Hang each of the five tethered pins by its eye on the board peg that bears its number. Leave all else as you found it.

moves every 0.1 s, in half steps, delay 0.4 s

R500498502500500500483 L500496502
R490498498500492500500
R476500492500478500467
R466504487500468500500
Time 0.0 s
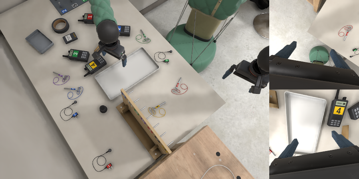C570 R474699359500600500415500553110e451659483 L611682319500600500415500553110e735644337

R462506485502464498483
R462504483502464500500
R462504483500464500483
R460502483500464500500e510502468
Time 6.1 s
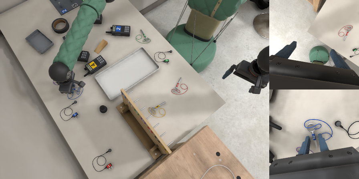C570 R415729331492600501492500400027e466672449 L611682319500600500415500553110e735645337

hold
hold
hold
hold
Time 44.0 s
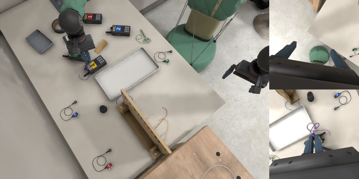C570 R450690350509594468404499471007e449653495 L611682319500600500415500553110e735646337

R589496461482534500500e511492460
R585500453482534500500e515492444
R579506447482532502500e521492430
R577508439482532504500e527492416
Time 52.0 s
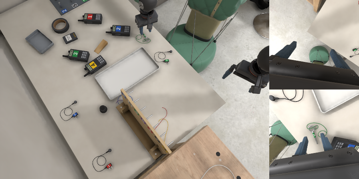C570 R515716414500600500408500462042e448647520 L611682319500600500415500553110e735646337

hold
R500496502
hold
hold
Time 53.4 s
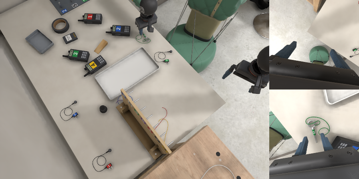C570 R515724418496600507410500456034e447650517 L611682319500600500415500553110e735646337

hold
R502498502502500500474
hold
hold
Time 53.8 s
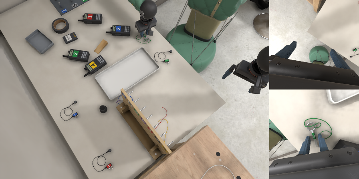C570 R514728418496600507410500456026e447652517 L611682319500600500415500553110e734646337

hold
R500496502
hold
hold
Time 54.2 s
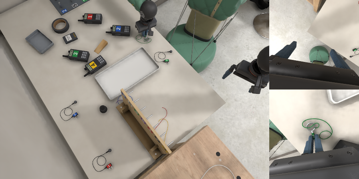C570 R515728418496600508410500456007e447652516 L611682319500600500415500553110e735646337

hold
R502472500494504498500e502492506
R502444496490512496500e504482516
R504422488486520494500e504478520
R504416476484524494500e504480512
R507422460480526494500e504482500
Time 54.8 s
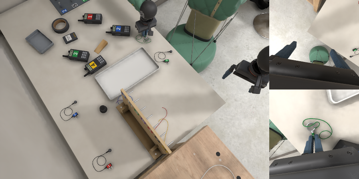C570 R514728418496600508410500456007e447652517 L611682319500600500415500553110e735646337

R509436446478528494500e504482486
R509452434478528496500
R509466426478526496500
R509476418478526498500
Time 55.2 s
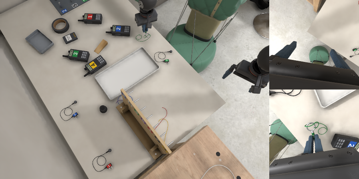C570 R515713415500600499405500468007e448647522 L611682319500600500415500553110e735646337

R509484414478528500500e509486436
R509490408476528500500e511486432
R509494406476528502500
R507496404478528504500
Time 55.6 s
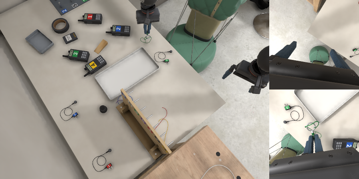C570 R517702400502598482401500489007e449643517 L611682319500600500415500553110e734646337

R507496404478528504500
R507494404476528506500e521492416
R507494404476528508500e527490410
R507494408478528508500e529494410
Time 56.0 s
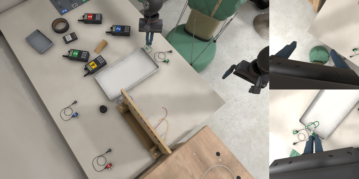C570 R519700377495593465401500513007e452639499 L611682319500600500415500553110e735646337

R505496406478528508500e533498407
R503494406478528510500e539498405
R503494406480528512500e546500399
R505494406480528514500e550504397
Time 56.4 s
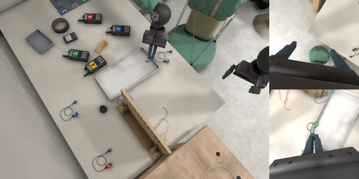C570 R521699355483586452406500534007e457636481 L611682319500600500415500553110e735646337

R503492408480530514500e556504397
R501494412480528516500e562506399
R499492410482528516500e568510397
R495492410484528516500e572514399
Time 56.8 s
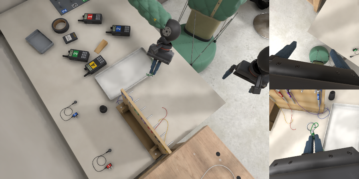C570 R522699334466577445415500553007e467635461 L611682318500600500415500553110e735646337

R491494418484528518500e569518409
R485498440488522516500e555520429
R481498460492514510500e537518453
R484496482494508506500
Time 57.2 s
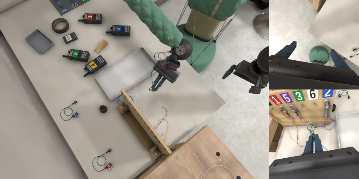C570 R522698316449566445427500568007e477634446 L611682319500600500415500553110e735646337

hold
R500496504500500500500
R500496502
hold
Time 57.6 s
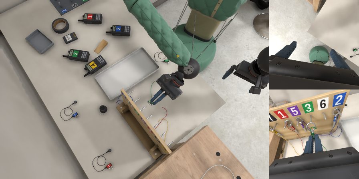C570 R519698301434556449439500579007e488636432 L611682318500600500415500553110e734645337

hold
hold
R498496504
R498496506
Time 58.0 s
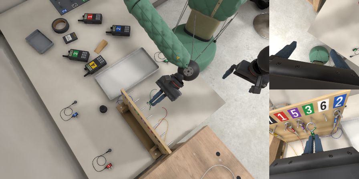C570 R519698301433555450440500580007e488636432 L611682319500600500415500553110e734645337

hold
hold
R500498502
hold
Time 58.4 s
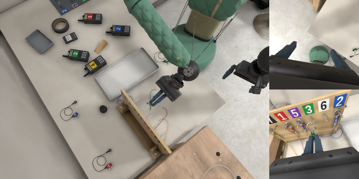C570 R518698301433555450440500580007e488636432 L611682319500600500415500553110e734645337

hold
hold
hold
R486500494494500508500
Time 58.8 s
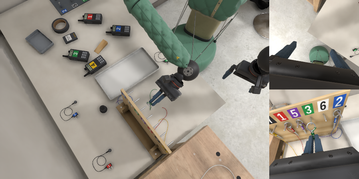C570 R518698301433555450440500580007e488636432 L611682319500600500415500553110e734645337

R474504486490500514500
R472506484488500516500
R472504484488500516500
R474504484488500516500e516516478
R476504488490500514500
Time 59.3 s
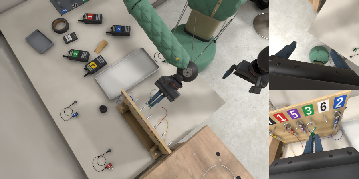C570 R516699299430549448440500580007e488637431 L611682319500600500415500553110e734645337

R482506490494500508500
R486508494498500504519
R492504498
hold
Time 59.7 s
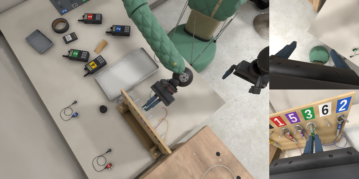C570 R510700295425537444440500580007e490639429 L611682319500600500415500553110e734646337

R500496502
hold
hold
hold
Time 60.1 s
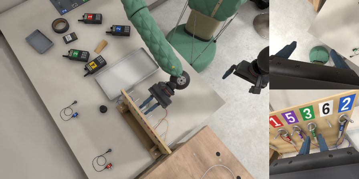C570 R508702293425535444440500580026e490640428 L611682319500600500415500553110e734646337

hold
hold
hold
hold
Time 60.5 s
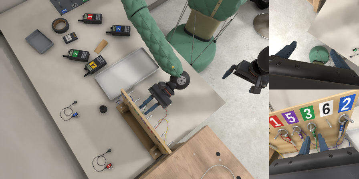C570 R508702293425535444440500580026e490640428 L611682319500600500415500553110e734646337

R518492516
R537488533498500500510e508498492
R553480543e510488494
R559474547500500500526e512486494
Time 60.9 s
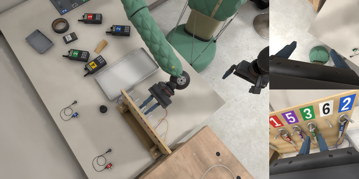C570 R508702293425535444440500580026e490640428 L611682319500600500415500553110e734646337

R563466551e514484494
R559464547500502500508e514484494
R549468539e514488492
R532478526
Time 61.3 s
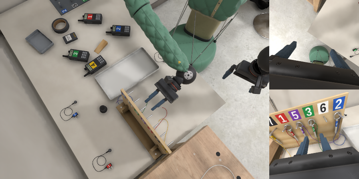C570 R517699300425534443440500580046e490637429 L611682319500600500415500553110e735645337

R516486514
hold
hold
hold
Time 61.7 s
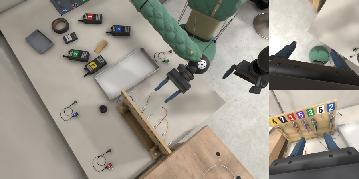C570 R529693309425534444440500580060e492631430 L611682319500600500415500553110e734645337

hold
hold
hold
hold
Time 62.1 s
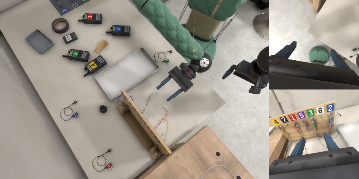C570 R530692310424534444441500580060e492631430 L611682318500600500415500553110e734646337

hold
hold
hold
hold
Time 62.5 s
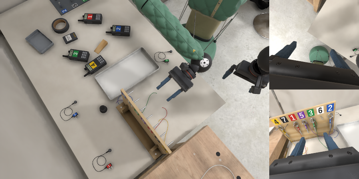C570 R530692310424534444441500580060e492631430 L611682319500600500415500553110e734646337

hold
hold
hold
hold
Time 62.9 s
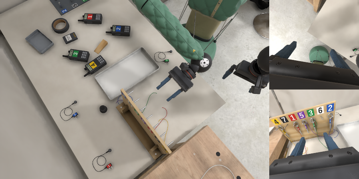C570 R530692310424534444441500580060e492631430 L611682319500600500415500553110e734646337

done
